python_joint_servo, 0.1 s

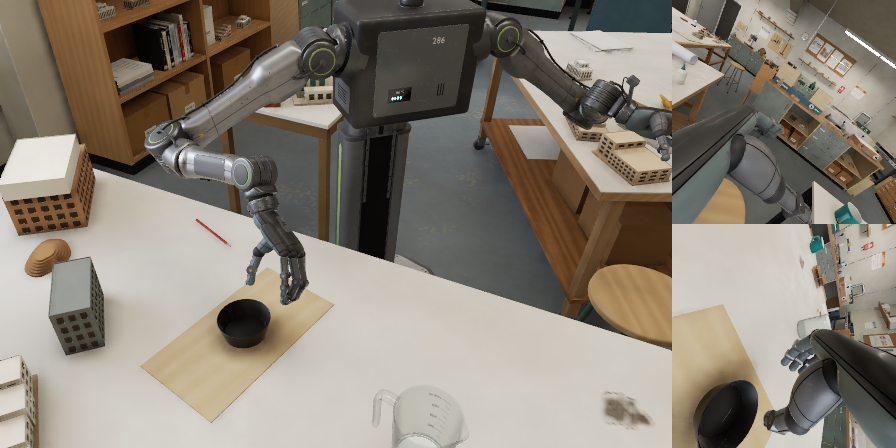R joints -2 64 126 -133 66 156, 518 -514 142, 32 -46 -83, 70 70 -12, 77, tips 18 8 148, 25 103 149, 5 103 149, -15 104 145, -33 105 130. L joints 6 54 140 -3 -89 134, 577 508 326, 93 -10 -35, -12 -99 -3, 114, tips 18 13 147, 25 -124 148, 5 -124 149, -15 -125 145, -33 -123 122. Torso joints 753. Camera 1328 -677 941, -74 28 -61, 34 94 2
right.servo_j([-0.031, 1.111, 2.203, -2.327, 1.151, 2.730])
right.gripper.move(0.077)
right.move_thumb(0.018, 0.008, 0.148)
right.move_index(0.025, 0.103, 0.149)
right.move_middle(0.005, 0.103, 0.149)
right.move_ring(-0.015, 0.104, 0.145)
right.move_little(-0.033, 0.105, 0.130)
left.servo_j([0.098, 0.947, 2.447, -0.047, -1.558, 2.344])
left.gripper.move(0.114)
left.move_thumb(0.018, 0.013, 0.147)
left.move_index(0.025, -0.124, 0.148)
left.move_middle(0.005, -0.124, 0.149)
left.move_ring(-0.015, -0.125, 0.145)
left.move_little(-0.033, -0.123, 0.122)
torso.move(0.753)

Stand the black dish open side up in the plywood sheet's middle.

right.servo_j([-0.023, 1.132, 2.221, -2.314, 1.163, 2.755])
right.gripper.move(0.080)
right.move_thumb(0.018, 0.006, 0.148)
right.move_index(0.025, 0.105, 0.149)
right.move_middle(0.005, 0.105, 0.149)
right.move_ring(-0.015, 0.105, 0.145)
right.move_little(-0.033, 0.107, 0.129)
left.servo_j([0.099, 0.948, 2.447, -0.046, -1.559, 2.344])
